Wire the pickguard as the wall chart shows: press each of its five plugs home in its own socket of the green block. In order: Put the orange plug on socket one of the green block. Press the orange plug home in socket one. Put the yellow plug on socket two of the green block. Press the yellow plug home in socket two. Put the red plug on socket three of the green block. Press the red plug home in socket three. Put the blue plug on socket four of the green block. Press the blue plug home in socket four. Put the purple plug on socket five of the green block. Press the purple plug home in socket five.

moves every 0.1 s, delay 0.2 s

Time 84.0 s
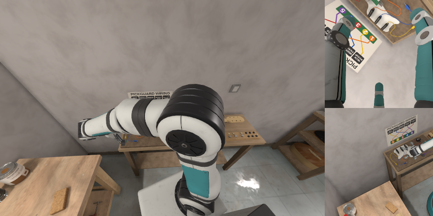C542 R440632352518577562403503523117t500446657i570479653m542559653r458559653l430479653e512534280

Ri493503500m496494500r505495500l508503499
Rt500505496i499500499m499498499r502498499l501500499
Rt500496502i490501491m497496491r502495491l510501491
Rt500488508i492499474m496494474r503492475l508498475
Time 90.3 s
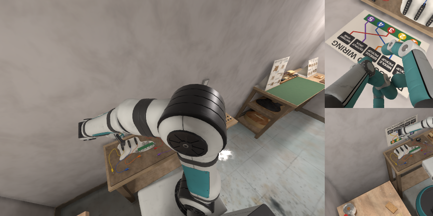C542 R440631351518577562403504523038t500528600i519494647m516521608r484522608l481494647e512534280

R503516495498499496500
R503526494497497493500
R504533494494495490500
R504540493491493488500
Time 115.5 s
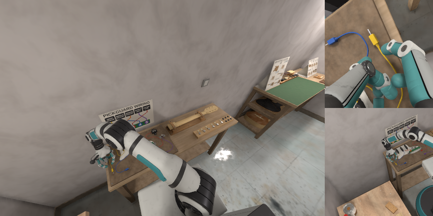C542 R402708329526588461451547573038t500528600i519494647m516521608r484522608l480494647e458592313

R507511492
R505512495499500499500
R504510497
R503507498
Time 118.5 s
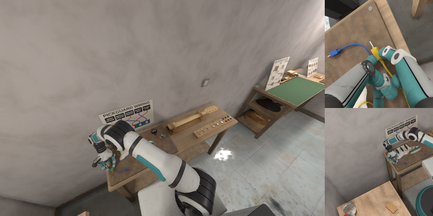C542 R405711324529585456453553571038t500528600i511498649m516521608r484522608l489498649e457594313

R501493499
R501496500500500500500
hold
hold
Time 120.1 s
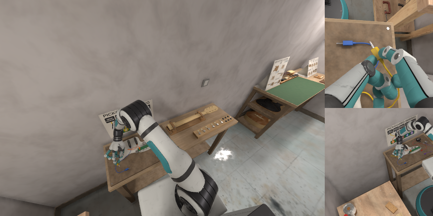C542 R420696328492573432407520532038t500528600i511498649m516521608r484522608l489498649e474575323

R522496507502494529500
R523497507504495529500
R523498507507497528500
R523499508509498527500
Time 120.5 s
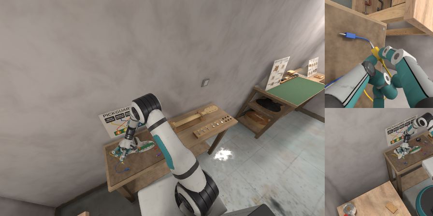C542 R429694332468564430405477522038t500528600i511498649m516521608r484522608l489498649e484571329

R524498508512498526500
R525499509514499524500
R525500510516501522500
R526500511518502520500
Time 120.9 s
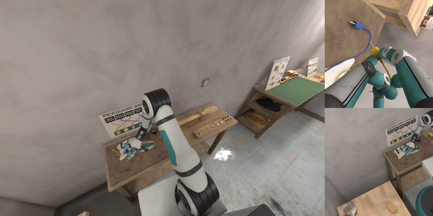C542 R438694336445557439422439512038t500528600i511498649m516521608r484522608l489498649e494568333

R528501513519502518500
R531502516519504515500
R535506523515508509500
R536509529509510505500
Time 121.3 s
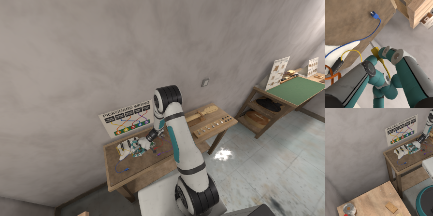C542 R449695342427553456443418494038t500528600i511498649m516521608r484522608l489498649e505565337

R527511532505509502500
R516512531503506501500
R505511524502503500500
R498509517502500500500
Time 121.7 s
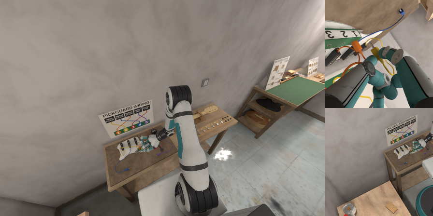C542 R462699356419552474448415490038t500528600i511498649m516521608r484522608l489498649e517568342

R495506512502499500500
R495503508502499500500
R498501503
hold
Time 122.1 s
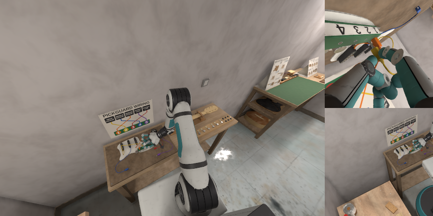C542 R461703363419553475449415488038t500528600i511498649m516521608r484522608l489498649e518573346

hold
hold
R500501500499501502500
R501503500499502503500
R501504499499501502500
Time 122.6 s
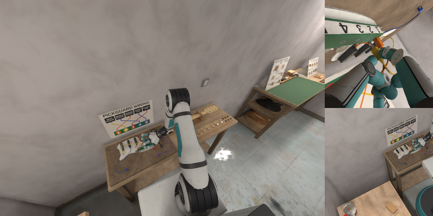C542 R461703364419553475448415488038t500528600i511498649m516521608r484522608l489498649e517574346

R501503499
hold
R501500499
hold
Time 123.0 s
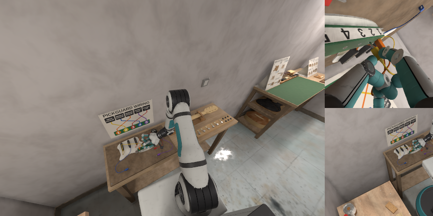C542 R460705364417550475451414490038t500528600i511498649m516521608r484522608l489498649e518576348

hold
R501500499
R501502499
R501502499
R501502499
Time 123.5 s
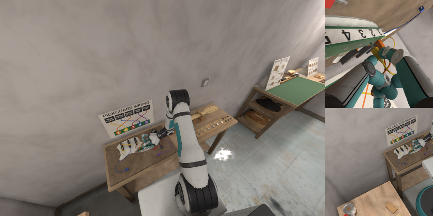C542 R461705364417550475451414490038t500528600i511498649m516521608r484522608l489498649e518577348

R500503499
R500503499
R500503499
hold
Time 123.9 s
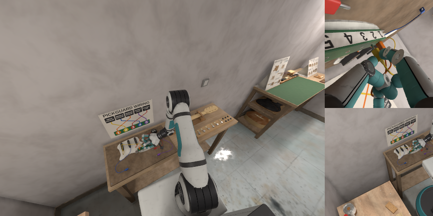C542 R461706364417550476451414490038t500528600i511499648m516521608r484522608l489500648e518578349

R500502499
R500502499
hold
R500501499
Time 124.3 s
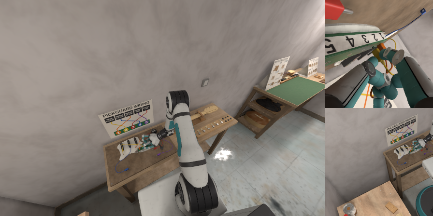C542 R461707364417550475451414490038t500528600i511500648m516521608r484522608l489501648e518579349

hold
R500501499
hold
hold
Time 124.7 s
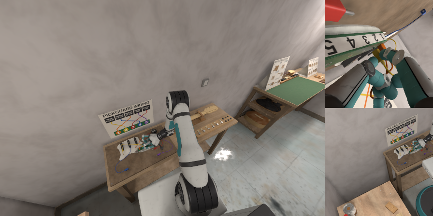C542 R461708364417550475451413490038t500528600i511500648m516521608r484522608l489501648e518579349

Ri507498501l493498501
hold
Ri507497501l493497501
Ri505497500l495497500
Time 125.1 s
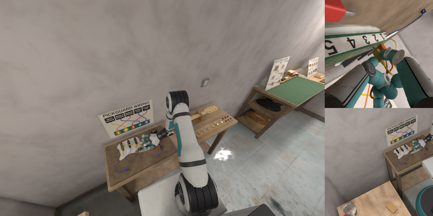C542 R461708364417550475451413490038t500528600i511501648m516521608r484522608l488501648e518579349

Ri500497499l500497499
Ri498498499l502497499
Ri498498499l502498499
hold
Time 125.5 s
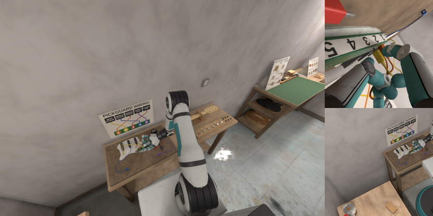C542 R461708363417550475451414490038t500528600i517497648m516521608r484522608l483497648e518579349

Ri499499499l501499499
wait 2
R499496499502500496500t500500499
R497492499504499492500
R497490498505499489500
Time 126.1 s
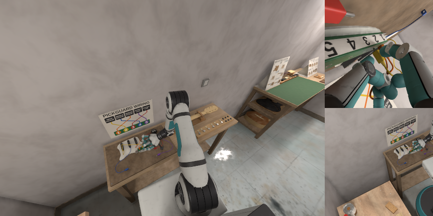C542 R461708363417550475451414490038t500528600i515495647m516521608r484522608l485495647e518579349

R497492498505499488500t500500501
R497492499505499490500t500500501
R498493499504499493500
R500495499502500496500
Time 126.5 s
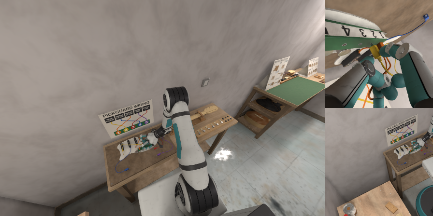C542 R459705363426564478438423483038t500528600i515495647m516521608r484522608l485495647e514569343

Rt500500499
hold
hold
Ri495502500l505502500
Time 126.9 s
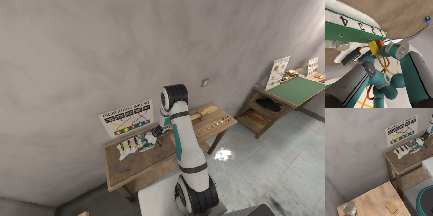C542 R459703363431570480433428481038t500528600i515495647m516521608r484522608l485495647e512565339

Rt500500501
Ri495502500l505502500
Ri495501499l505502499
hold
hold
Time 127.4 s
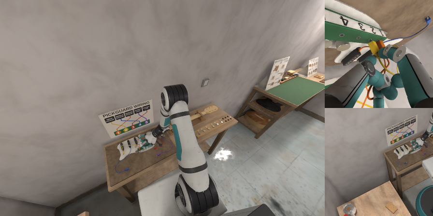C542 R459703363431570480433428481038t500528600i511497647m516521608r484522608l489497647e512565339

Rt500500499i496501499l503500500
Ri494501499l504500499
Rl506500498
Ri493501497l507500497
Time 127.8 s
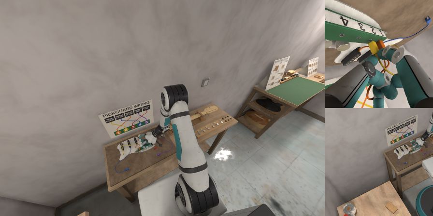C542 R459703363431570480433428481038t500528600i509497647m516521608r484522608l491497647e512565339

Ri493501496l508500496
Rt500500501i496500497l508500495
hold
hold
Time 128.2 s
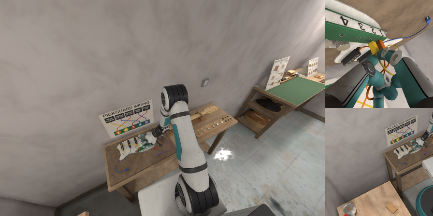C542 R459703363431570480433428481038t500528599i508498648m516521608r484522608l491498648e512565339

R500500499
hold
hold
hold
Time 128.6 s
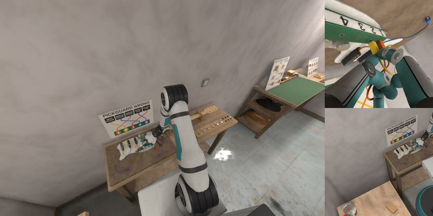C542 R459704363431570480433428481038t500528600i509498647m516521608r484522608l493498646e512565339

hold
hold
R501502499500499500500
R501504499
R502504500
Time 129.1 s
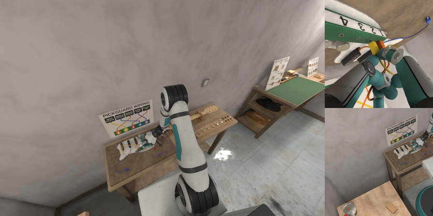C542 R459704363431570480433428481038t500528600i509498647m516521608r484522608l493498646e512565339

R502505499499500500500i497496499l500497501
R502505499t500500499i495493499l499494502
R502505499l499491503
R501506499l499490503
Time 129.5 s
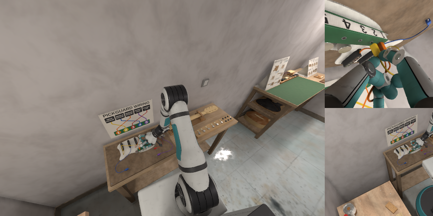C542 R459705363431569479434428480038t500528600i509501647m516521608r484522608l492501646e512567340

R501506499
R501506499i497492499
hold
hold
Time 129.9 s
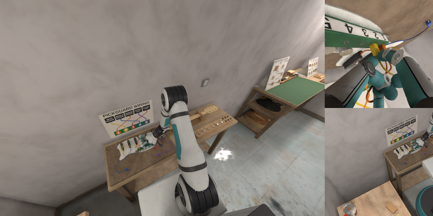C542 R459706364431569479434428481038t500528599i508500647m516521608r484522608l491500648e512568341

R501504499
R501502499
R499500498
R498499498
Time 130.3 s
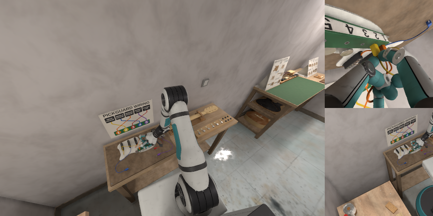C542 R459706364431569479434428481038t500528600i509500646m516521608r484522608l491500647e512568342

R499498498
hold
hold
Rt500500501i498503500l500494501
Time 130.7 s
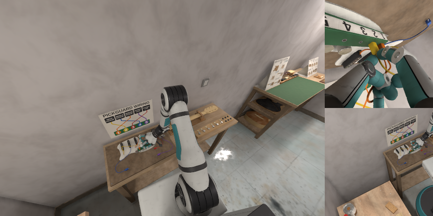C542 R459705363431569479434428481038t500528599i509496647m516521608r484522608l491497648e512567340

Ri498505500l500493501
Ri506500501l495498501
Ri505498501
Rt500500499i504495501
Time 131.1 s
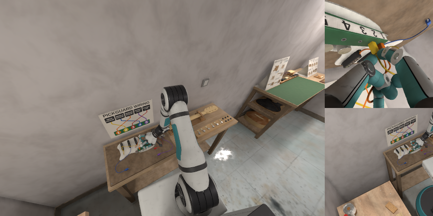C542 R459705363431569479434428481038t500528600i509498648m516521608r484522608l491496648e512567340

Ri504496500l495497500
Ri505497500l496498500
Ri505499500l495499500
Rt500500501i506499500l496500500
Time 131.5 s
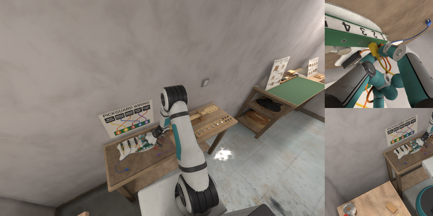C542 R459705363431569479433428481038t500528599i514494648m516521608r484522608l485494649e512567340

Ri503500499l496500500
Ri501501499l498500499
Ri500501499
Rl500500498
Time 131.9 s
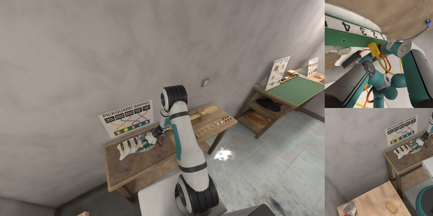C542 R459705363431569479433428481038t500528600i519493647m516521608r484522608l481493649e512567340

Rt500500499
hold
R502498500
R507494501501502500500
R514489502501504500500t500500501
R520483503499507500500
